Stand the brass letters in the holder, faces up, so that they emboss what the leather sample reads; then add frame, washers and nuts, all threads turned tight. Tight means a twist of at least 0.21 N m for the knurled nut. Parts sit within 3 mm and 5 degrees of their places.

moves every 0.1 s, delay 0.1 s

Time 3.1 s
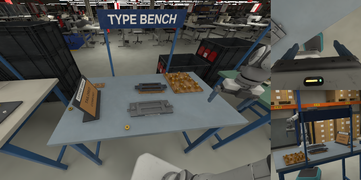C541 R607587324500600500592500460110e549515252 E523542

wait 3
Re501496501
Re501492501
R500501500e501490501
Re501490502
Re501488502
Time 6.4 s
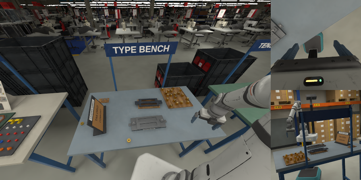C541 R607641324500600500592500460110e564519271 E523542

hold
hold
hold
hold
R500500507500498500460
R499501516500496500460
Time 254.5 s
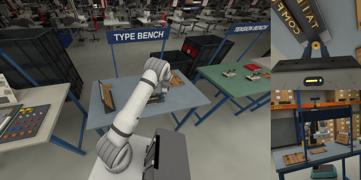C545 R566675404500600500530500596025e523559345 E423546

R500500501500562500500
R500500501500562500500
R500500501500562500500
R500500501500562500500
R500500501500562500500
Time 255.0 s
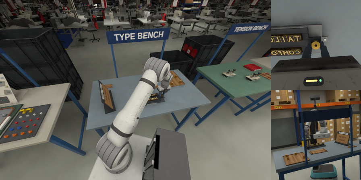C545 R566675404500600500599500515025e523559345 E423546

R500500501500562500500
R500500501500562500500
R501500501500562500500
R501500501500562500500
R501500501500562500500
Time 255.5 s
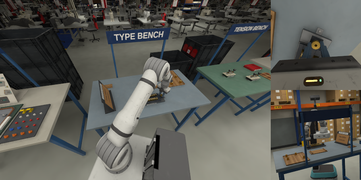C545 R566676404500600500556500417025e523559345 E423546

R501500501500562500500
R501500500500562500500
R501500500500562500500
R501500500500562500500
R501500500500562500500
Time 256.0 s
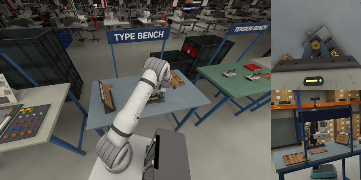C545 R566676404500600500449500414025e523559345 E423546

R501500500500562500500
R501500500500562500500
R501500499500562500500
R501500499500548500500
R500500499500525500500
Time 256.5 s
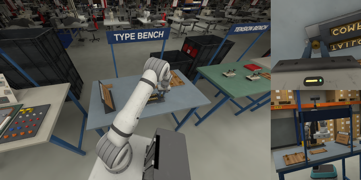C545 R566676404500600500400500507025e523559345 E423546

hold
hold
hold
R500500499500499500510
R500500499500499500509
hold
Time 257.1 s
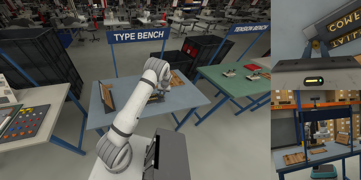C545 R566676404500600500402500519026e523559345 E423546

R500499500
R500499501500486500500
R500500500500463500500
R500500500500445500500
R500500500500439500500
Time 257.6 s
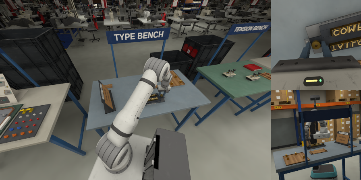C545 R566676404500600500401500484034e523559345 E423546

R499500500500438500500
R499500500500438500500
R500499500500438500500
R500499500500438500500
R500500500500438500500
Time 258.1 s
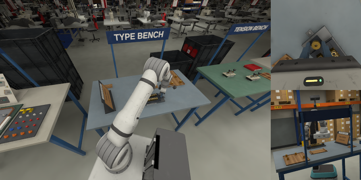C545 R566676404500600500471500404034e523559345 E423546

R500500500499438500500
R500500500499438500500
R500500500500438500500
R500500500500438500500
R500500500500439500500
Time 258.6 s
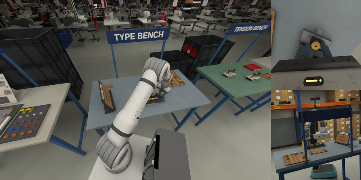C545 R566676404500600500574500433034e523559345 E423546

R499500500500438500500
R500500500500438500500
R500499500500438500500
R500500500500438500500
R500500500500438500500
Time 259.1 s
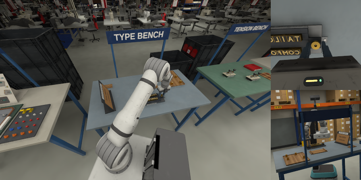C545 R566676404500600500593500538034e523559345 E423546

R500500500500438500500
R500500500500438500500
R500500500500438500500
R500500500500439500500
R499499500500439500500
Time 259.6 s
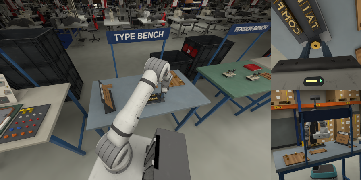C545 R567676404500600500506500600034e523559345 E423546

R499499500500451500466
R500500500501475500500
hold
R500500500500500500500
hold
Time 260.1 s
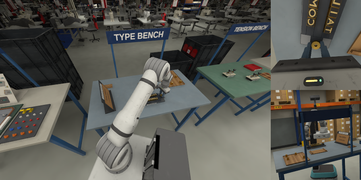C545 R566676404500600500453500588026e523559345 E423546

hold
R500500500500513500500
R500500500500537500500
R500500500500555500500
R500500500500561500500
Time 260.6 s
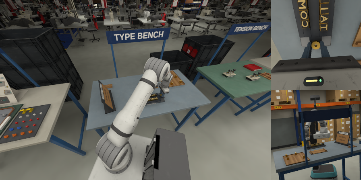C545 R566676404500600500485500599026e523559345 E423546

R500500500500562500500
R500500500500562500500
R500500500500562500500
R500500500500562500500
R500500501500562500500
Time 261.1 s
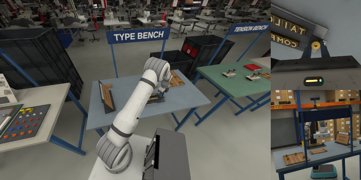C545 R566676404500600500583500556026e523559345 E423546

R500500501500562500500
R500500501500562500500
R500500501500562500500
R500500501500562500500
R500500501500562500500
